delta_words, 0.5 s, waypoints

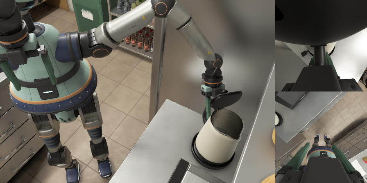R -271 446 420, 0 100 0, -97 0 -23, 80. L 306 781 543, 10 87 -49, -98 -1 -22, 24. Camera 1829, 0 75 66, 100 0 0

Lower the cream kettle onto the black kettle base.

R left 2 away 1 tipaway 0 L left 1 down 13 near 1 tipnear 2 close 24
